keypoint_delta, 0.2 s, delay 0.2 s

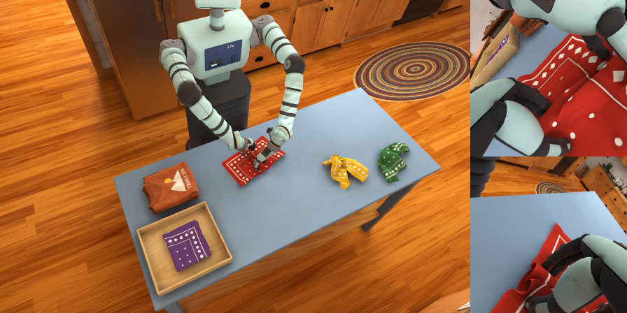R 93 1245 890, 1 100 0, 77 -1 64, 37, tips 13 14 104, 17 64 105, 3 63 105. L 157 1245 811, 0 100 -1, 77 1 64, 33, tips 13 -17 104, 18 -62 105, 3 -63 105. Base. Camera 2098, 2 82 57, 100 -3 0

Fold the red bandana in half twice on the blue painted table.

R500503499525500521475501480t502523495i500486497m500492498 L501504500477499481522500518t502480495i500513497m500508498
